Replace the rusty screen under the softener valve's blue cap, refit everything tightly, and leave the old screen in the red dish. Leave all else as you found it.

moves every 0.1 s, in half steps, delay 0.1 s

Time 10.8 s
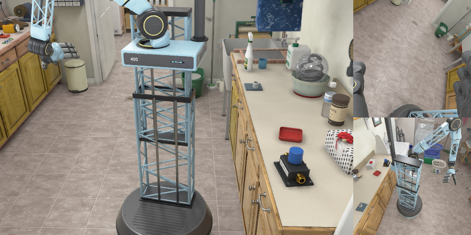C528 R339660712499551586589461524152t500408676i530590678m500590678r470590678e380517653

B547500500
B539500500
B531500500
B522500500
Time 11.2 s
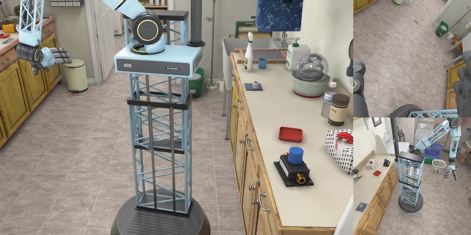C528 R335660694499551586589461524152t500408676i530590678m500590678r470590678e376517637

B512500500
B504500502
B500500506
B499500513
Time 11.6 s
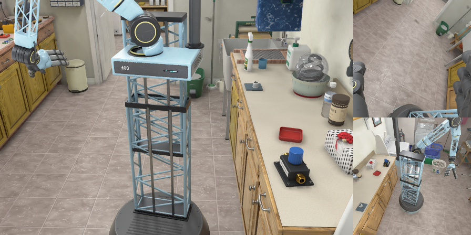C528 R334660690499551586589461524152t500408676i530590678m500590678r470590678e376517634

B500500520
R500500496 B500500527
B500500534
B499500541
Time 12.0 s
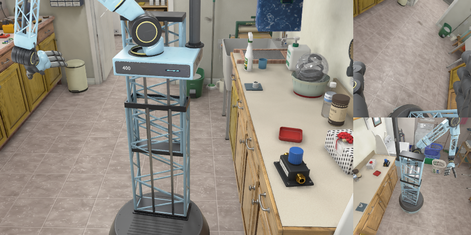C528 R332660682494551586587461530152t500408676i530590678m500590678r470590678e378517627

B500500547
R501500498 B500500552
B500500558
B500500563
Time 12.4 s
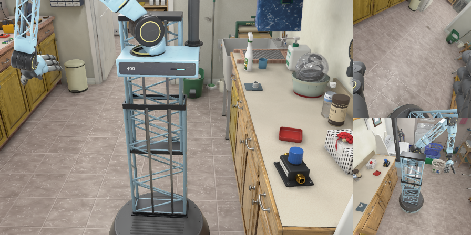C528 R331660663482551584583461541152t500408676i530590678m500590678r470590678e384517615

B500500568
R501498498 B500500572
B500500577
B500500580
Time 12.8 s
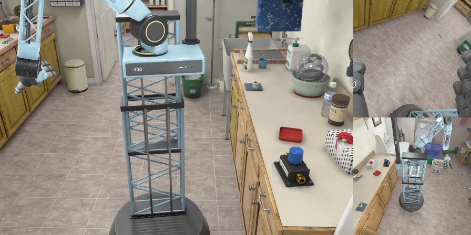C528 R334660637466551579573461556152t500408676i530590678m500590678r470590678e396517599

B500500582
B500500584
B500500586
B500500587
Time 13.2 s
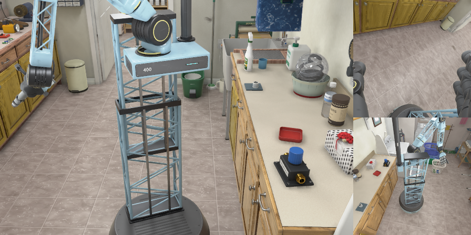C528 R344660607449551569558461571152t500408676i530590678m500590678r470590678e413517585

B500500587
R500500500 B500500586
B500500586
B500500584
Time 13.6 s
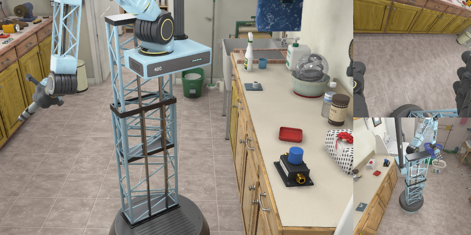C528 R361660579434551555539461583152t500408676i530590678m500590678r470590678e433517574

B500500583
B500500580
B500500577
B500500573
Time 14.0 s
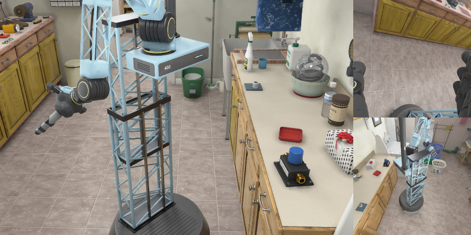C528 R384660557423551538519461590152t500408676i530590678m500590678r470590678e455517568

B500500569
B500500564
B500500559
R498500502 B500500554
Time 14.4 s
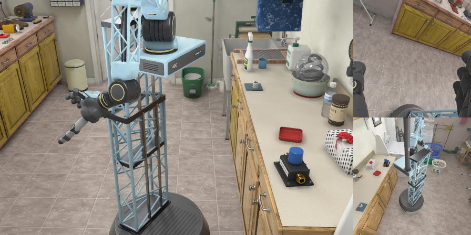C528 R405660543417551523502461592152t500408676i530590678m500590678r470590678e472517568

B500500548
B500500542
B500500535
B500500528
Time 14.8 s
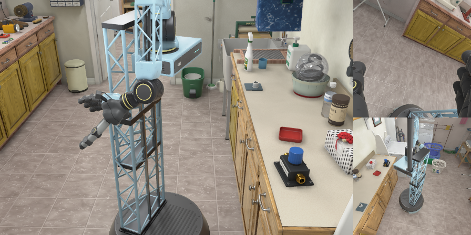C528 R421660536415551512490461592152t500408676i530590678m500590678r470590678e484517569

B500500521
R497500501 B500500515
hold
hold
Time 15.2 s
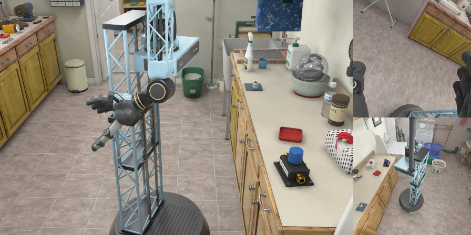C528 R429660534415551507485461591152t500408676i530590678m500590678r470590678e488517570

hold
B500500500 E504500
E521499
E550497
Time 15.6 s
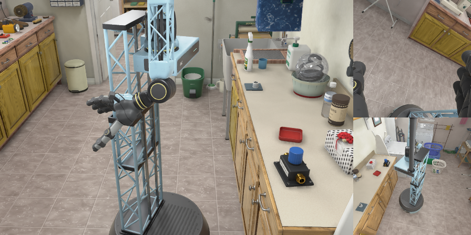C528 R429660534415551507485461591152t500408676i530590678m500590678r470590678e488517570

E586494
E618492
E640491
E647491
